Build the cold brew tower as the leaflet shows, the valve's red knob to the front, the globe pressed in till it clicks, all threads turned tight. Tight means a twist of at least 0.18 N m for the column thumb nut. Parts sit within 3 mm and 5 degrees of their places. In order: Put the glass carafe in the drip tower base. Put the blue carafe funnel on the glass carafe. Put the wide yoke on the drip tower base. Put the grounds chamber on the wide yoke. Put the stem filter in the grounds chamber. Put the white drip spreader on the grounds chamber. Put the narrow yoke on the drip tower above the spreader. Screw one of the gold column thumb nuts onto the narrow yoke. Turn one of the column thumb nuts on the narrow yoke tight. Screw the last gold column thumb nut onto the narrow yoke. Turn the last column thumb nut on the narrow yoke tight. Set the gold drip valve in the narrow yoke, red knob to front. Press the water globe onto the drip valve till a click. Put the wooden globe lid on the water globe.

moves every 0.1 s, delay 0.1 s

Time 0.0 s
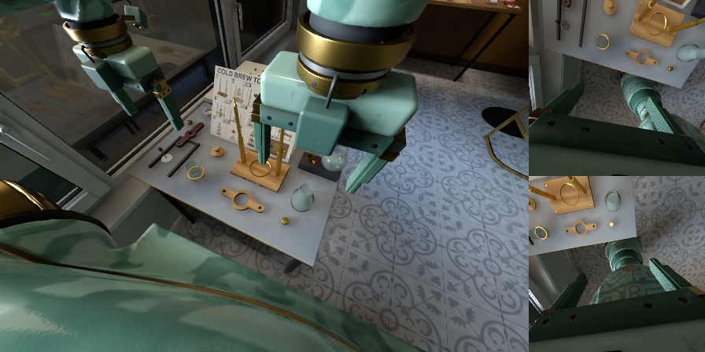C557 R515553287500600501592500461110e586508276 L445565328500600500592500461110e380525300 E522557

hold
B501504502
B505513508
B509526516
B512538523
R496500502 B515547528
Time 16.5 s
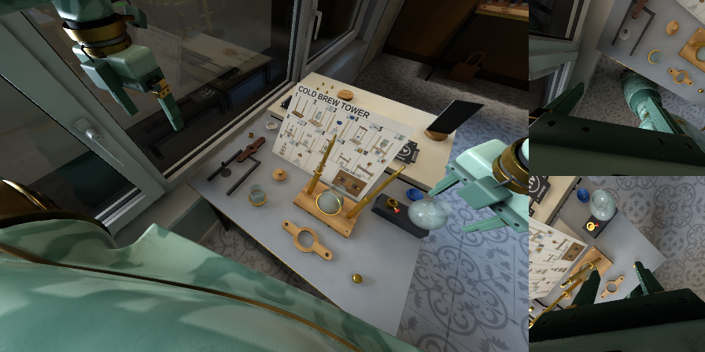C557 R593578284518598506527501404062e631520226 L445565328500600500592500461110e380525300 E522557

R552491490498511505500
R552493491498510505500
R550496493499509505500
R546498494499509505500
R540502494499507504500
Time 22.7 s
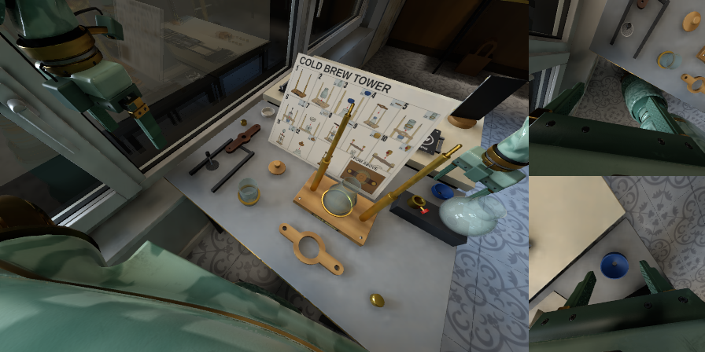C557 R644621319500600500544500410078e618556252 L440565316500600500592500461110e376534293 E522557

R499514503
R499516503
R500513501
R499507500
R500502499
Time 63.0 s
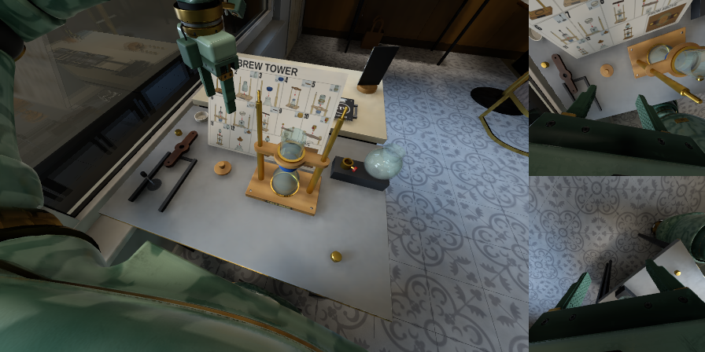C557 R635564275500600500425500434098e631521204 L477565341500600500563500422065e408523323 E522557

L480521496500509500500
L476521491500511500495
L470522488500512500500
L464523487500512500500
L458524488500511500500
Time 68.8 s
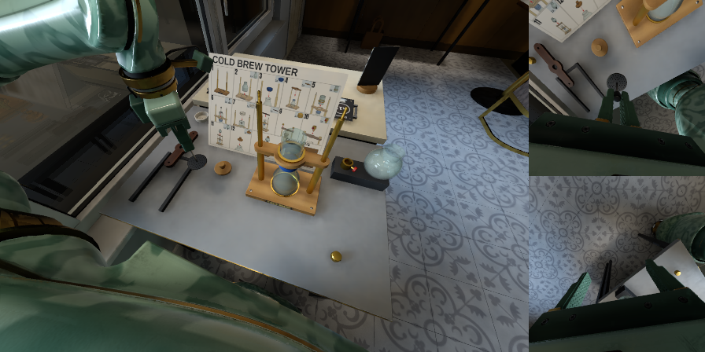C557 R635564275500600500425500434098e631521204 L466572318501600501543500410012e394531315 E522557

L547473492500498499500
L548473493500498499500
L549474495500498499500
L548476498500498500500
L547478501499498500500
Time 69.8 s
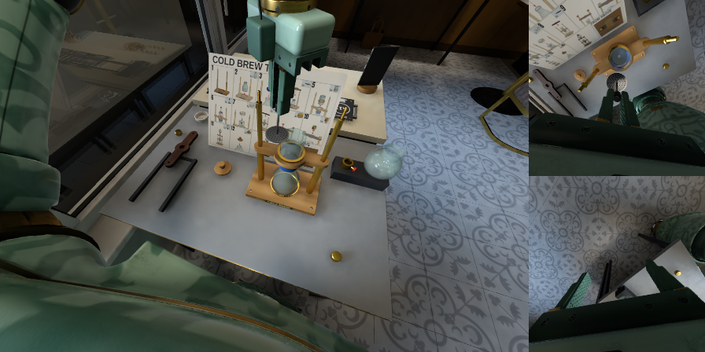C557 R635564275500600500425500434098e631521204 L511552320500600499550499413012e440510328 E522557

L521505514501498500500
L514510511
L508512507500499499500
L504508504
hold
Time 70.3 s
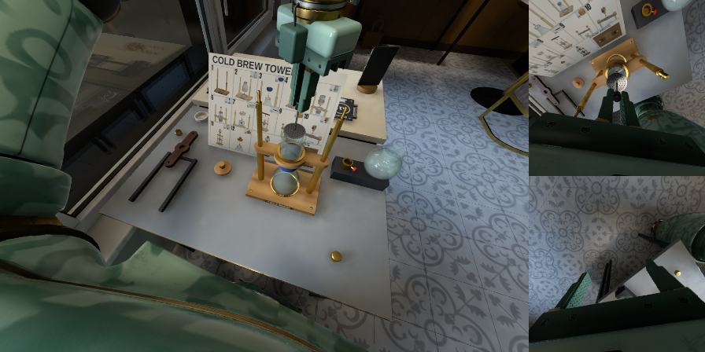C557 R635564275500600500425500434098e631521204 L518556325500600499552499415012e447513329 E522557

L500500500
hold
L499500500
Le500503501
hold
hold
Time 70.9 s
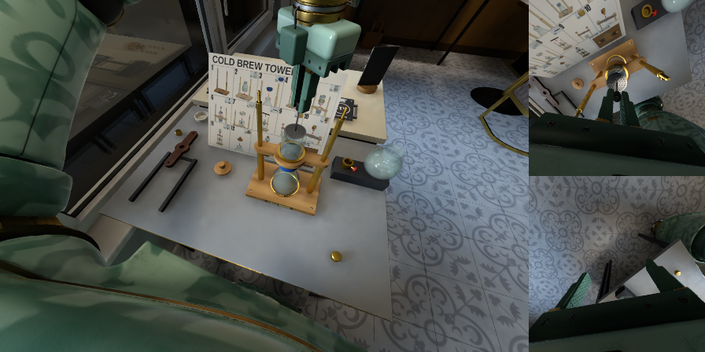C557 R635563275500600500425500434098e631521204 L518556325500600499552499414012e447514329 E522557

L500500499
L499502499
L499504499
L499505499
L500505499
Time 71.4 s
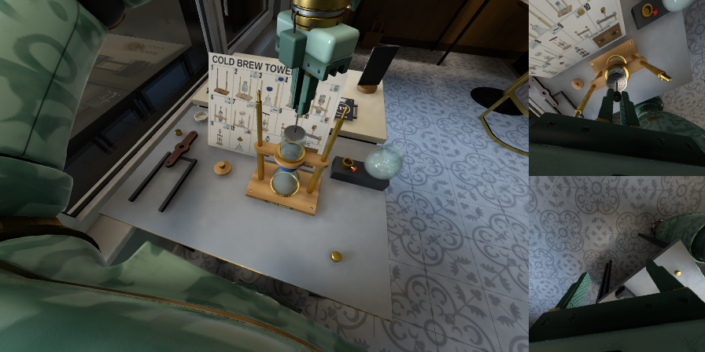C557 R635563275500600500425500434098e631521204 L518557325500600499552499414012e447515329 E522557

L500505500
L500505500
L499505500
L499503499
hold
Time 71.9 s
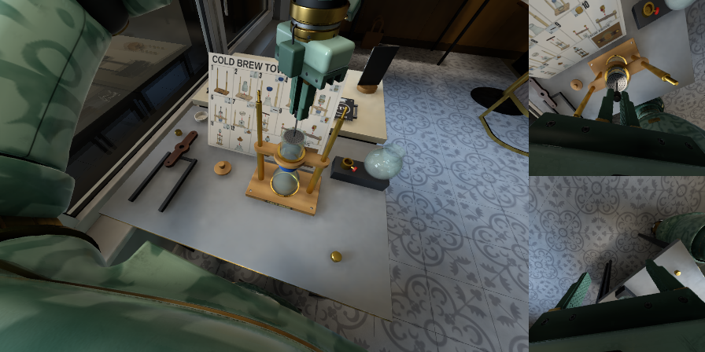C557 R635563275500600500425500434098e631521204 L518560325500600499552499414012e447517330 E522557

L500500499
hold
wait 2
L500509500
L500521500
L499529500500500501500
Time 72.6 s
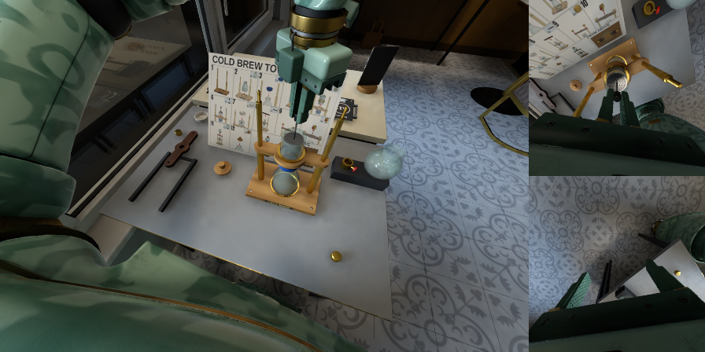C557 R635563275500600500425500434098e631521204 L518565325500600499552499414012e447520331 E522557

L499530499
L499525499e500521504
L500519499
L500514499
L500509499
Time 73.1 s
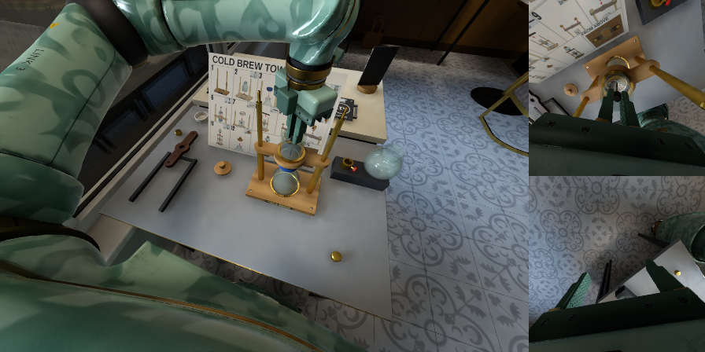C557 R635564275500600500425500434098e631521204 L518577325500600499552500414012e447529333 E522557

L499504500
L499501500
hold
hold
L500500500500500500510
L500500500500500500507
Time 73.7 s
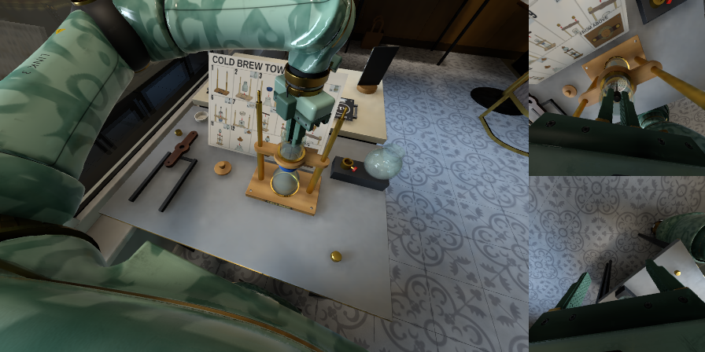C557 R635564275500600500425500434098e631521204 L518579325500600499552500414012e447530333 E522557

hold
hold
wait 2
L499489499
L499479500
L497475503501499499500
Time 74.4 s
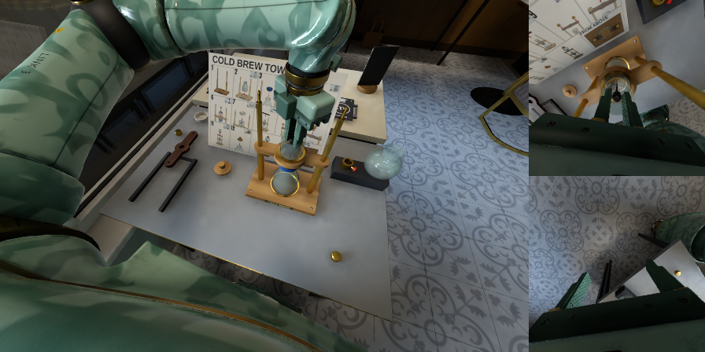C557 R635564275500600500425500434098e631521204 L518576325500600499552500414019e447527332 E522557

L494477508501497499500
L488482519501495499500
L482487529501493498510
L477490536502491497500
L474492541503489497508
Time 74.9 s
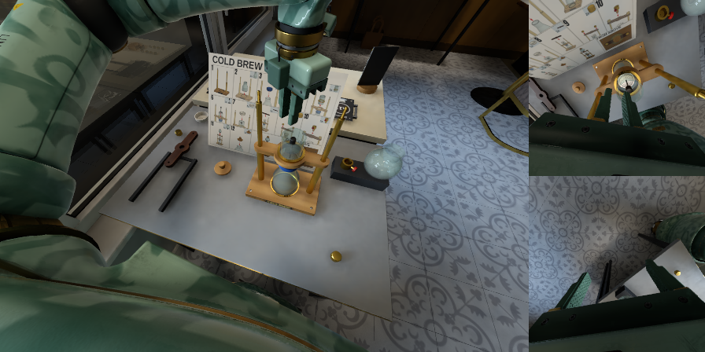C557 R635564275500600500425500434098e631521204 L512566335503600501559499419029e438522331 E522557

L472494543503488497500e477507499
L470495545503488497508
L468497545503489498500
L466497543503489498508
L464499540503490498500
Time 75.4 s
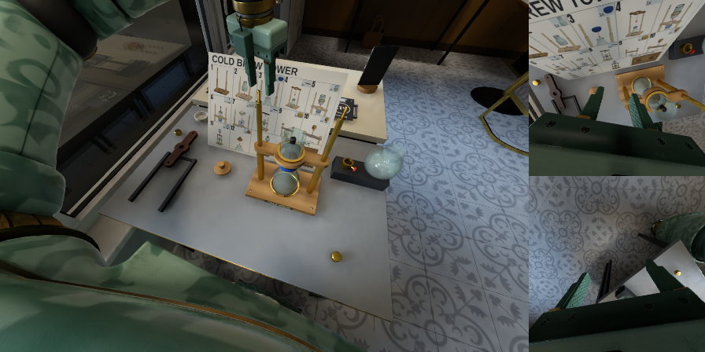C557 R635563275500600500425500434098e631521204 L497563358507600507575500433054e426525330 E522557

L461500538503491498508
L459502535503492499500
L457503532503493499507
L455504530503493499500
L454505528503494499507
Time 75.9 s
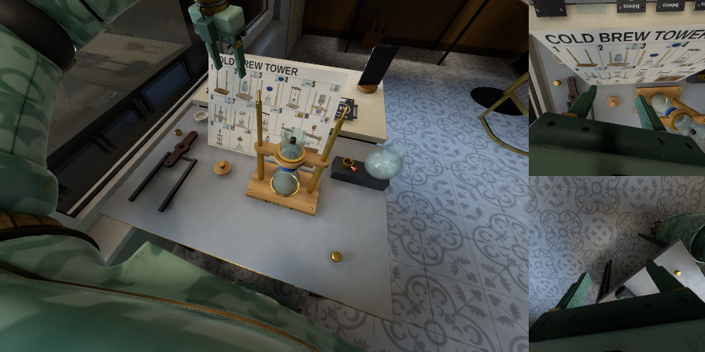C557 R635563275500600500425500434098e631521204 L475564378509599513584500446068e415530327 E522557

L453505525502495499500
L452507523502496500506
L452509522502496500500
L452512522502496500500
L454517522502495499500
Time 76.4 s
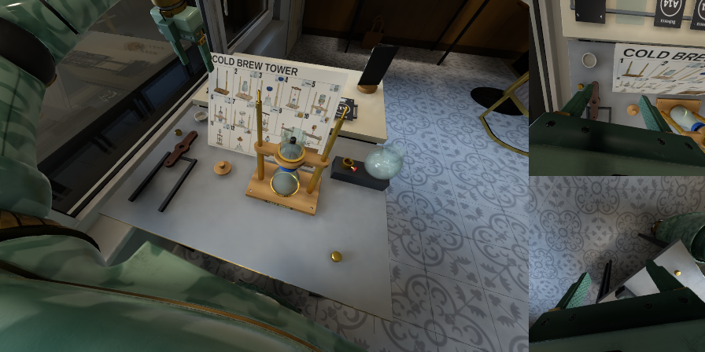C557 R635563275500600500425500434098e631521204 L450568392509598516589500453081e407534324 E522557

L458522523502495499500
L465530523502494500500
L473538522502493500500
L486545520503493500500
L497548517503494499500
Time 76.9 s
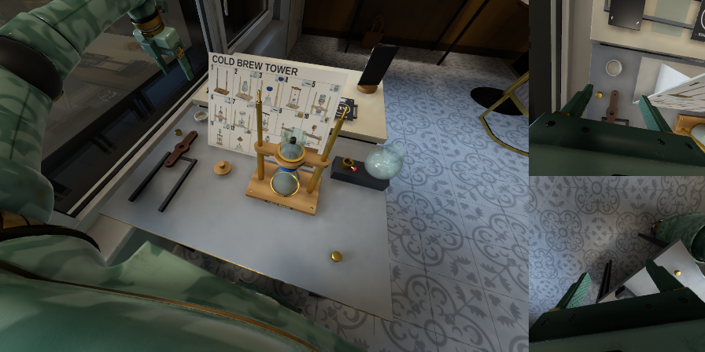C557 R635563275500600500425500434098e631521204 L431584404508598520593500464081e408542324 E522557

L504547514503495499500
L507544511503495500500
L508539509502495500500
L507534507502496500500
L506529506502497500500
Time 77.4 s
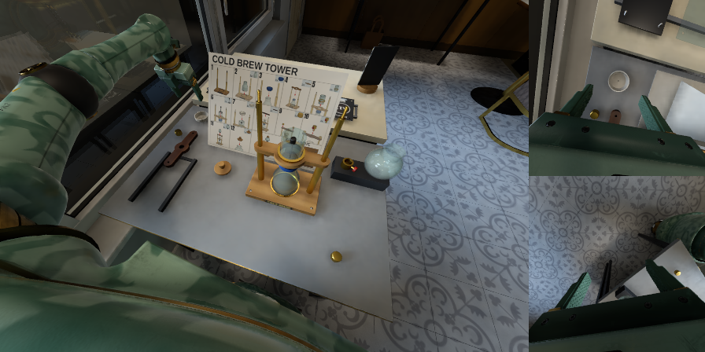C557 R635563275500600500425500434098e631521204 L432608411507597524596500472081e415551327 E522557

L505526504
L504522503501499500500
L503517502
L501509500
hold
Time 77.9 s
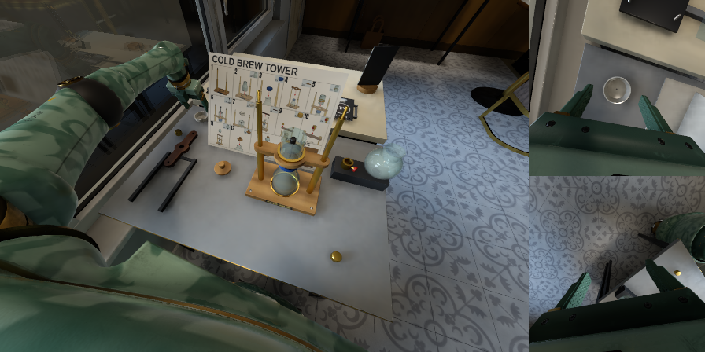C557 R635563275500600500425500434098e631521204 L434620413506597525597500475081e420556328 E522557

hold
L500500500
L500500500
hold
L500500500
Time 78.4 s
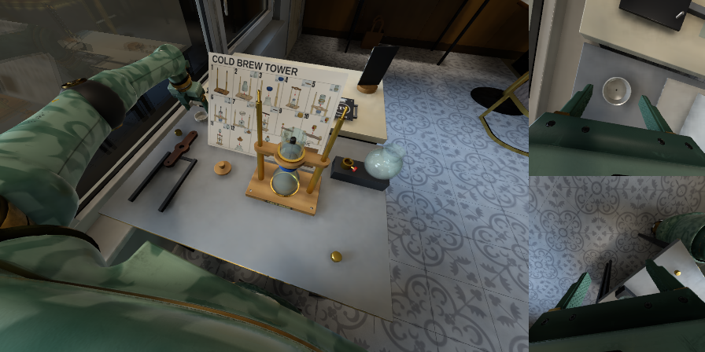C557 R635563275500600500425500434098e631521204 L434620413506597525597500475081e420556328 E522557

L501505501
L502512502500500499500
L501514502
L501513501
L501512500
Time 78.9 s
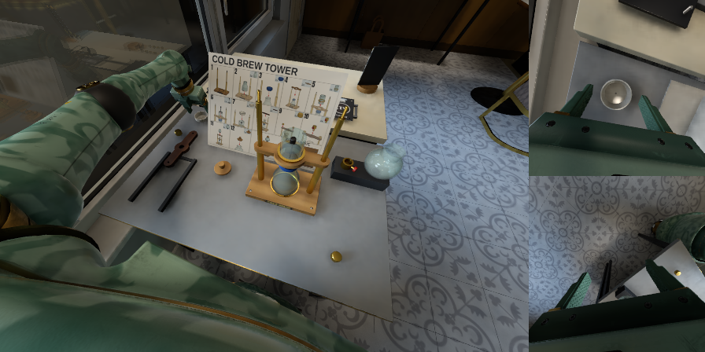C557 R635563275500600500425500434098e631521204 L435626414507597525597499475081e426558329 E522557

L500510500
L500506500
hold
hold
L500499499500500500460
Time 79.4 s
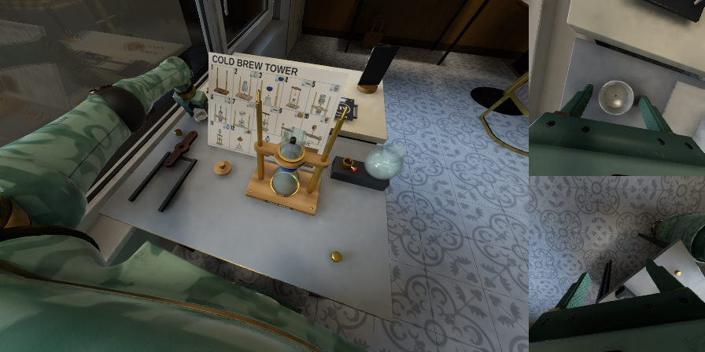C557 R635563275500600500425500434098e631521204 L435629414507596525597500475081e429560329 E522557

L500499499500500500460
L499499500500499500460
L499499500500499500490
L500499500500500500490
L500499499500501500490
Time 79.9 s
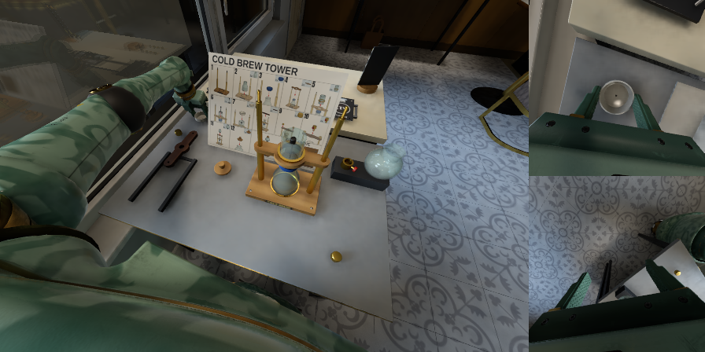C557 R635563275500600500425500434098e631521204 L435629414507597525597500476056e429560329 E522557

hold
hold
hold
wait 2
L500489500
L499478499
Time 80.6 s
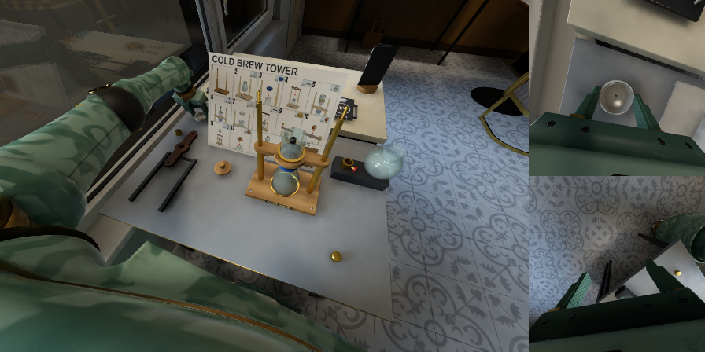C557 R635563275500600500425500434098e631521204 L435628413507597525597500475056e427559329 E522557

L497470495500502500500
L496467490499504500500e471484494
L494462486498507500500e469481492
L493458483498508500500e469481490
L493455479498510500500
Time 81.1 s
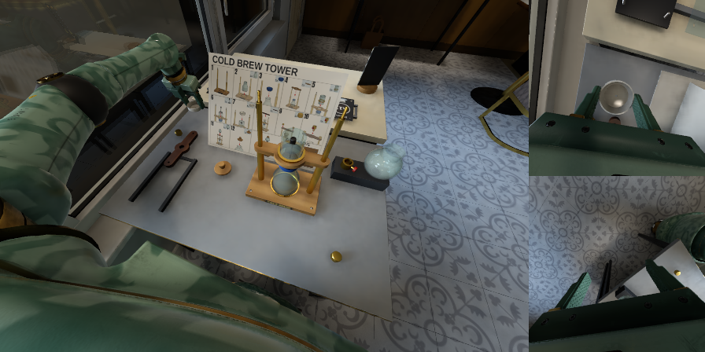C557 R635563275500600500425500434098e631521204 L433609408508597524594500467056e411551325 E522557

L496452476498511500500
L506454473498512500500
L517457471498513500500
L527462471498512500500
L534467471498511500500
